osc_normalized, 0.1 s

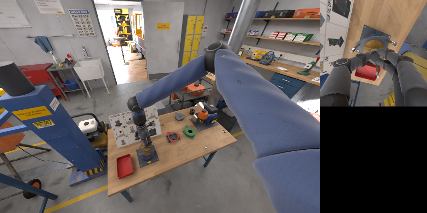R 581 118 188, -2 -4 -100, -77 -63 4, 13, tips 0 -18 176, 15 18 178, -15 17 178. Base. Camera 143 -1 890, 77 1 -63, 2 -100 0

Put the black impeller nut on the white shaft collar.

[0.003, -0.003, 0.000, 0.001, 0.000, -0.248, 0.99, 0.000, 0.000, 0.000, 0.000, 0.000, 0.000, 0.000, 0.000, 0.000, 0.000, 0.000, 0.000]
